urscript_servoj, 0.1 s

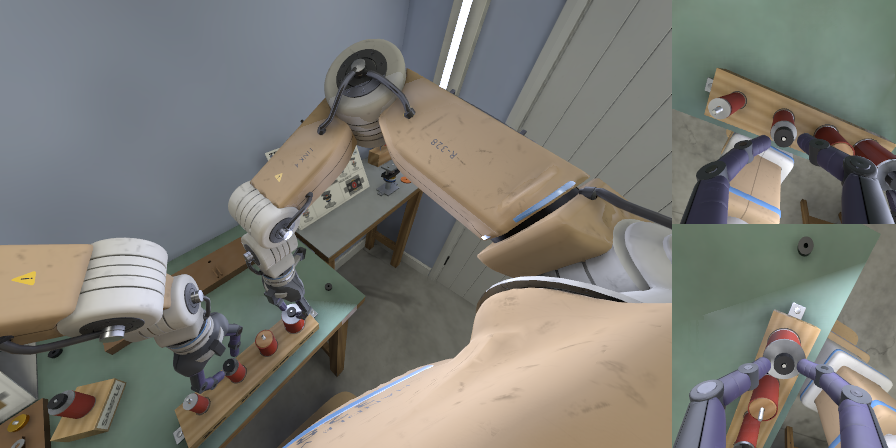R joints 110 2 -128 105 -49 10 -18, 341 -111 104, 0 0 -100, -88 -47 0, 26, tips 0 -22 146, 0 21 146. L joints 109 -8 -123 101 -52 12 -38, 318 43 111, 0 0 -100, 56 -83 0, 27, tips 0 22 146, 0 -21 146. Torso joints 587. Base. Camera 84 -50 611, 58 -44 -69, -60 -80 0
servoj([1.9260, 0.0331, -2.2409, 1.8406, -0.8617, 0.1756, -0.3133]) # right
rq_move(202) # right
set_thumb([0.000, -0.022, 0.146]) # right
set_index([0.000, 0.021, 0.146]) # right
servoj([1.9107, -0.1483, -2.1380, 1.7571, -0.9098, 0.2132, -0.6637]) # left
rq_move(201) # left
set_thumb([0.000, 0.022, 0.146]) # left
set_index([0.000, -0.021, 0.146]) # left
set_torso([0.587])
set_base([0.000, 0.000, 0.0000])

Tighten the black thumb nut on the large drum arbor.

servoj([1.9257, 0.0333, -2.2407, 1.8407, -0.8622, 0.1751, -0.3108]) # right
rq_move(217) # right
set_thumb([0.000, -0.018, 0.146]) # right
set_index([0.000, 0.017, 0.146]) # right
rq_move(220) # left
set_thumb([0.000, 0.017, 0.146]) # left
set_index([0.000, -0.016, 0.146]) # left
set_base([0.000, 0.000, 0.0006])
